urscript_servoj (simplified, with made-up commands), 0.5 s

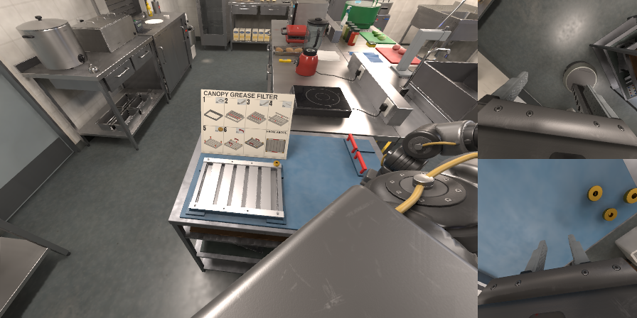R joints 62 112 -107 115 -46 -7 -18, 132 -632 89, 0 -1 -100, -96 -27 0, 42. L joints -28 125 23 116 -67 23 136, 418 475 325, 0 0 -100, 0 -100 0, 110. Torso joints 905. Base. Head -35 48. Camera 115 -45 700, 55 -38 -74, -57 -82 0
right: servoj([1.0805, 1.9586, -1.8632, 1.9988, -0.8085, -0.1231, -0.3112])
right: rq_move(157)
left: servoj([-0.4923, 2.1757, 0.4030, 2.0225, -1.1760, 0.3954, 2.3678])
left: rq_move(0)
set_torso([0.905])
set_base([0.000, 0.000, 0.0000])
set_head([-0.6113, 0.8373])

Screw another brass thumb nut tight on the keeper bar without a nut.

right: servoj([1.0288, 2.0776, -1.9977, 1.9110, -0.6346, -0.0214, -0.8912])
set_base([0.000, 0.000, -0.0004])
